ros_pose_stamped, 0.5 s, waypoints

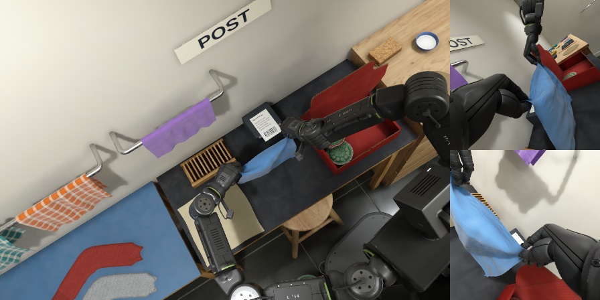R 528 18 249, 7 0 -100, 100 4 7, 0, tips 14 41 104, 20 46 107, 2 37 105, -11 38 102, -24 40 92. L 561 216 240, 12 -48 -87, -23 84 -50, 0, tips 11 -38 103, 15 -46 106, 3 -43 104, -10 -39 103, -23 -40 92. Base. Camera 138 340 1502, 38 -10 -92, -67 -72 -19
right_pose: {position: {x: 0.5276, y: 0.0178, z: 0.2486}, orientation: {x: 0.692, y: 0.721, z: 0.025, w: 0.023}}
right_gripper: {position: 0.0000}
right_thumb: {thumb_x: 0.0136, thumb_y: 0.0411, thumb_z: 0.1038}
right_index: {index_x: 0.0203, index_y: 0.0462, index_z: 0.1067}
right_middle: {middle_x: 0.0024, middle_y: 0.0375, middle_z: 0.1050}
right_ring: {ring_x: -0.0106, ring_y: 0.0384, ring_z: 0.1023}
right_little: {little_x: -0.0236, little_y: 0.0397, little_z: 0.0917}
left_pose: {position: {x: 0.5605, y: 0.2161, z: 0.2397}, orientation: {x: -0.126, y: 0.958, z: -0.255, w: 0.029}}
left_gripper: {position: 0.0000}
left_thumb: {thumb_x: 0.0112, thumb_y: -0.0384, thumb_z: 0.1025}
left_index: {index_x: 0.0149, index_y: -0.0457, index_z: 0.1057}
left_middle: {middle_x: 0.0031, middle_y: -0.0428, middle_z: 0.1042}
left_ring: {ring_x: -0.0105, ring_y: -0.0392, ring_z: 0.1026}
left_little: {little_x: -0.0234, little_y: -0.0402, little_z: 0.0921}
base: {forward: 0.0000, left: 0.0000, turn_left: 0.000}

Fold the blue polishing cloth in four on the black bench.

right_pose: {position: {x: 0.4967, y: 0.0228, z: 0.2177}, orientation: {x: 0.689, y: 0.724, z: 0.017, w: 0.017}}
right_thumb: {thumb_x: 0.0156, thumb_y: 0.0611, thumb_z: 0.0932}
right_index: {index_x: 0.0163, index_y: 0.0282, index_z: 0.0989}
right_middle: {middle_x: 0.0038, middle_y: 0.0325, middle_z: 0.1022}
right_ring: {ring_x: -0.0106, ring_y: 0.0390, ring_z: 0.1023}
right_little: {little_x: -0.0235, little_y: 0.0403, little_z: 0.0917}
left_pose: {position: {x: 0.5297, y: 0.2218, z: 0.2089}, orientation: {x: -0.127, y: 0.958, z: -0.255, w: 0.029}}
left_thumb: {thumb_x: 0.0149, thumb_y: -0.0543, thumb_z: 0.0949}
left_index: {index_x: 0.0164, index_y: -0.0320, index_z: 0.1002}
left_middle: {middle_x: 0.0039, middle_y: -0.0402, middle_z: 0.1024}
left_ring: {ring_x: -0.0105, ring_y: -0.0396, ring_z: 0.1026}
left_little: {little_x: -0.0233, little_y: -0.0402, little_z: 0.0921}
